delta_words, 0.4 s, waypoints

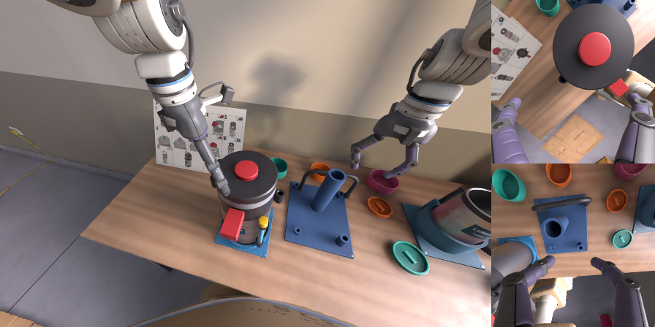R 312 304 267, -2 100 -5, 92 0 -39, 56, tips 0 -37 146, 0 36 146. L -84 252 242, 10 99 6, 53 0 -85, 126, tips 0 89 137, 0 -88 138. Base. Camera 594, 0 73 68, 100 0 0

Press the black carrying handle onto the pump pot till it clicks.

R right 16 down 28 away 37 tipnear 1 cw 31 tipleft 1 open 1t500500500i500501500 L left 95 down 5 near 12 tipnear 2 ccw 22 tipleft 3t500500500i500499500 B500500500
